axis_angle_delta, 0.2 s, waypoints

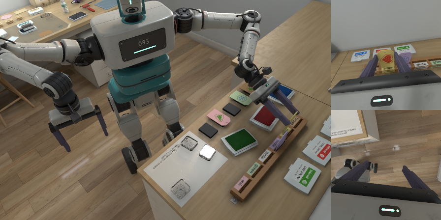R 374 -345 167, 0 0 -100, 0 -100 0, 128. L 629 382 119, 85 26 -46, 29 -96 1, 59. Base. Camera 974 -273 834, -64 26 -73, 45 89 -8

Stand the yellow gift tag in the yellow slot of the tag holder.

right position: 0.0 0.0 0.0
left position: 1.4 0.5 -0.7; rotation: 0.38 -0.93 0.00 3.6; gripper: 5.5
base: 0.0 0.0 0.0
